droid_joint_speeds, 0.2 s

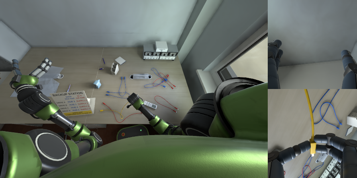R joints -32 -12 107 -10 -100 7, 423 -69 887, 60 10 -80, 70 42 58, 5, tips 0 -11 128, 12 11 130, -12 11 130. L joints 35 0 140 1 -40 -90, 541 433 1392, 99 -10 13, 9 99 11, 126, tips 0 75 146, 12 -74 147, -12 -74 147. Torso joints 749. Base. Head -12 62. Camera 95 -13 1735, 46 -10 -88, -21 -98 0

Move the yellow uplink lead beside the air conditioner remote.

[0.53, 0.43, -0.76, 0.42, -0.44, 0.40, 1.00, 0.000, 0.000, 0.000, 0.000, 0.000, 0.000, 0.000, 0.000, 0.000, 0.00, 0.00, 0.00, 0.00, 0.00, 0.00, 0.00, 0.000, 0.000, 0.000, 0.000, 0.000, 0.000, 0.000, 0.000, 0.000, 0.000, 0.000, 0.000, 0.00, 0.00, 0.00]
